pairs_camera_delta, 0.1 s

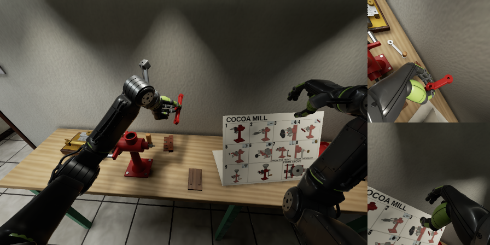R 365 -55 469, 3 38 93, 6 -92 38, 46, tips 15 16 124, 24 77 126, 6 77 125, -10 40 66, -21 39 60. L -32 -63 594, 79 7 61, 61 -22 -76, 16, tips 15 -31 124, 23 -61 125, 6 -63 125, -10 -43 56, -22 -42 51. Base. Head 4 40. Camera 606, 0 -77 -64

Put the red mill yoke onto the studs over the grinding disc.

R: position x=+0 y=+0 z=+0 rotation rx=+0.0 ry=+0.1 rz=+0.0 thumb thumb_x=+0 thumb_y=-1 thumb_z=+0 index index_x=+0 index_y=+0 index_z=+0 middle middle_x=+0 middle_y=+0 middle_z=+0 ring ring_x=+0 ring_y=+0 ring_z=+0 little little_x=+0 little_y=+0 little_z=-1 | L: position x=-2 y=-8 z=-9 rotation rx=-0.7 ry=+0.2 rz=-2.8 grip=-14 thumb thumb_x=+3 thumb_y=-24 thumb_z=-9 index index_x=-2 index_y=+12 index_z=-5 middle middle_x=+0 middle_y=+12 middle_z=-5 ring ring_x=+0 ring_y=+0 ring_z=+0 little little_x=+0 little_y=+0 little_z=+0
